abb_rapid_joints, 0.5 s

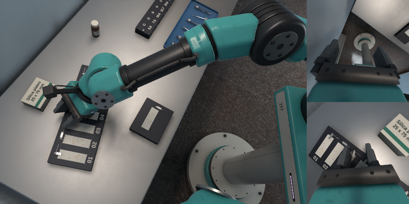R joints -13 72 52 10 22 138, 896 11 42, 54 47 -70, 65 -76 0, 40. L joints -5 32 94 -24 59 18, 646 290 223, 0 0 -100, 0 -100 0, 94. Camera 733 197 678, -12 -39 -91, -98 -10 17
T_ROB_R: MoveAbsJ [-13.4,72.0,52.0,10.5,21.6,137.8], vmax, fine, tool0;
T_ROB_R: g_MoveTo 39.9;
T_ROB_L: MoveAbsJ [-5.4,31.7,93.7,-23.5,58.8,18.4], vmax, fine, tool0;
T_ROB_L: g_MoveTo 94.0;

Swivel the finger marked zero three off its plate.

T_ROB_R: MoveAbsJ [-12.5,73.0,48.8,10.8,23.8,137.0], vmax, fine, tool0;
T_ROB_R: g_MoveTo 39.8;
